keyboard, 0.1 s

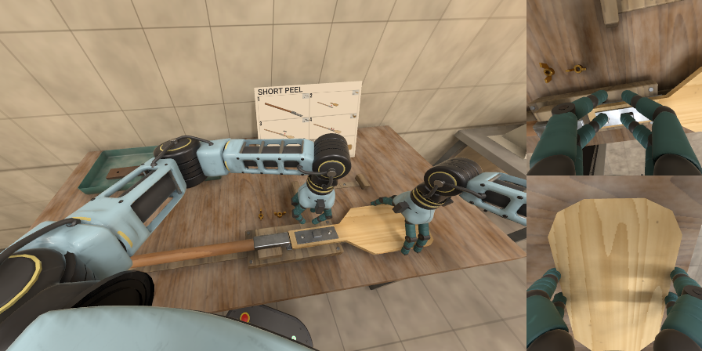R 389 497 237, 0 100 0, 14 0 -99, 112, tips 19 -74 125, 19 77 124, -19 78 123, -19 -75 125. L 127 448 244, 0 100 0, 100 0 -4, 17, tips 19 17 131, 19 -16 131, -19 -17 131, -19 17 131. Base. Head 17 49. Camera 1358, 0 75 66, 100 0 0

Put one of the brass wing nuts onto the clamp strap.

L> a7 w5 q12
